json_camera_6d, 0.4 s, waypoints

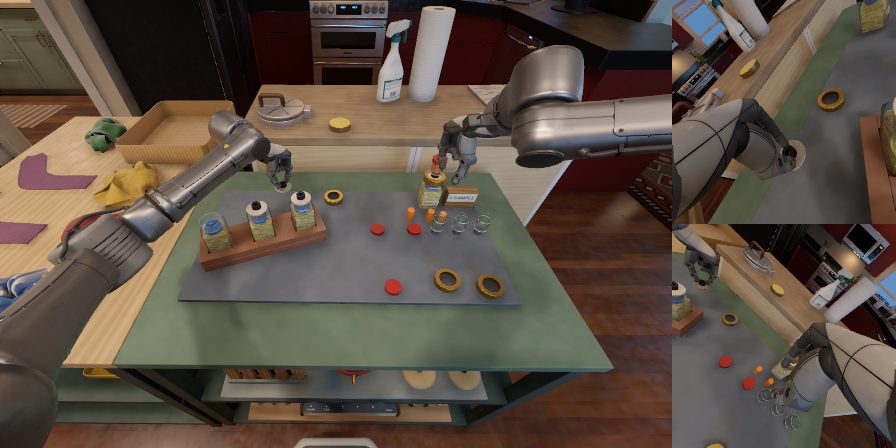R 238 -112 586, 0 70 72, -19 -70 68, 22, tips 14 24 134, 17 77 135, 7 47 80, -11 43 71. L -162 -126 833, 0 69 72, -57 60 -57, 7, tips 16 -35 134, 17 -68 135, 7 -48 70, -11 -45 61. Base. Head 0 46. Camera 599, 0 -69 -72
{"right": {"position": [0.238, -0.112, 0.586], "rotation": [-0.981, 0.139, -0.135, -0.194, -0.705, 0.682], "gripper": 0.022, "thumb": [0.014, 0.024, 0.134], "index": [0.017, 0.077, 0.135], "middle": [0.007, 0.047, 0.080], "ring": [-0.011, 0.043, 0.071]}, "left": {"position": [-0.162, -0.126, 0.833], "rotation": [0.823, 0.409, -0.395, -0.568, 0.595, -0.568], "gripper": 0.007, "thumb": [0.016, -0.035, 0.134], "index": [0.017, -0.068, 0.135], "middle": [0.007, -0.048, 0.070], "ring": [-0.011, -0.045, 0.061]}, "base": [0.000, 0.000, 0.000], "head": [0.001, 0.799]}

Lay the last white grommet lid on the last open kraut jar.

{"right": {"position": [0.237, -0.112, 0.586], "rotation": [-0.981, 0.140, -0.135, -0.194, -0.704, 0.683], "gripper": 0.022, "thumb": [0.014, 0.025, 0.134], "index": [0.016, 0.076, 0.135], "middle": [0.007, 0.047, 0.080], "ring": [-0.011, 0.044, 0.071]}, "left": {"position": [-0.232, -0.099, 0.704], "rotation": [0.982, 0.139, -0.129, -0.189, 0.715, -0.673], "gripper": 0.000, "thumb": [0.017, -0.041, 0.132], "index": [0.018, -0.062, 0.134], "middle": [0.007, -0.048, 0.070], "ring": [-0.011, -0.045, 0.062]}, "base": [0.000, 0.000, 0.000], "head": [0.002, 0.799]}
